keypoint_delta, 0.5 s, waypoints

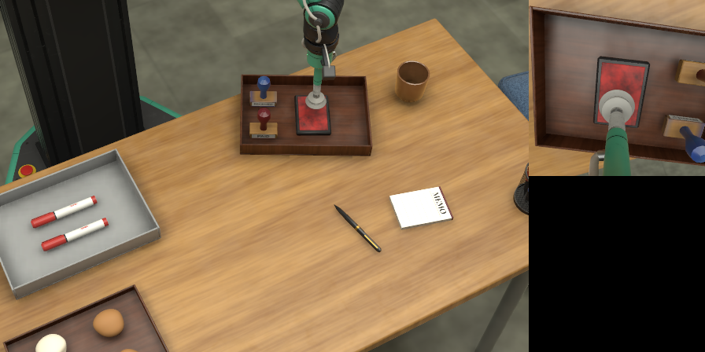R 145 1445 1236, 2 100 0, -98 1 -21, 40. Camera 2224, 2 81 58, 100 -2 0

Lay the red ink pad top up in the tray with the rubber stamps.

R500429501498501500498500500
